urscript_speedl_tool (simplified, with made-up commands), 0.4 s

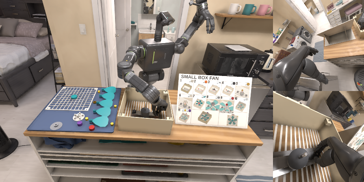R 143 604 689, -1 100 0, 68 1 73, 18, tips 15 30 124, 24 64 126, 7 62 125, -10 40 60, -21 39 55. L 501 198 1160, 0 100 0, -39 0 92, 96, tips 15 12 123, 21 -106 124, 4 -106 125, -13 -107 122, -28 -104 102. Base. Camera 640, 2 55 84, 100 -3 0

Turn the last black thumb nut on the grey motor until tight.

right: speedl(in_tool([0.004, 0.001, 0.001, 0.02, 0.01, 1.97]), a=5)
right: rq_move(246)
right: set_thumb([0.000, 0.000, 0.000])
right: set_index([0.000, 0.000, 0.000])
right: set_middle([0.000, 0.000, 0.000])
right: set_ring([0.000, 0.002, -0.002])
right: set_little([-0.001, 0.003, -0.005])
left: speedl(in_tool([0.002, 0.001, -0.001, 0.00, 0.00, 0.00]), a=5)
left: rq_move(0)
left: set_thumb([0.000, 0.000, 0.000])
left: set_index([0.000, 0.000, 0.000])
left: set_middle([0.000, 0.000, 0.000])
left: set_ring([0.000, 0.000, 0.000])
left: set_little([0.000, 0.000, 0.000])
set_base([0.000, 0.000, 0.000])
